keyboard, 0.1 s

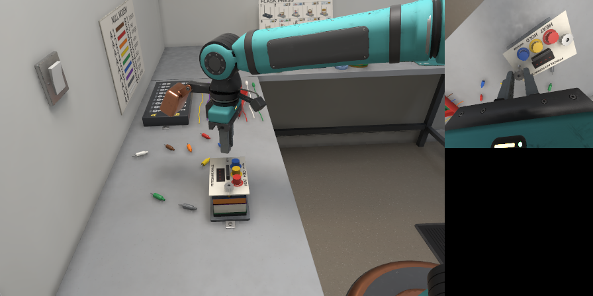R -5 437 662, 0 100 0, -32 0 -95, 21. Base. Camera 1372, -2 56 83, 100 4 0

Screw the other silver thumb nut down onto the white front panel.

> f1 x5
